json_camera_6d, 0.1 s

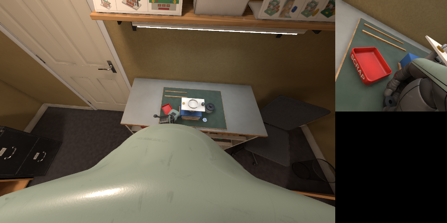R 38 66 968, 0 47 88, 53 -75 40, 18, tips 18 38 148, 31 75 150, 8 75 150, -13 51 67. Camera 915, 0 -47 -88
{"arm": {"position": [0.038, 0.066, 0.968], "rotation": [-0.846, -0.473, 0.248, 0.534, -0.746, 0.399], "gripper": 0.018, "thumb": [0.018, 0.038, 0.148], "index": [0.031, 0.075, 0.150], "middle": [0.008, 0.075, 0.150], "ring": [-0.013, 0.051, 0.067]}}

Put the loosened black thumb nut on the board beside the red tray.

{"arm": {"position": [0.038, 0.067, 0.968], "rotation": [-0.841, -0.478, 0.253, 0.541, -0.741, 0.399], "gripper": 0.019, "thumb": [0.018, 0.038, 0.148], "index": [0.031, 0.076, 0.150], "middle": [0.008, 0.076, 0.149], "ring": [-0.013, 0.051, 0.068]}}
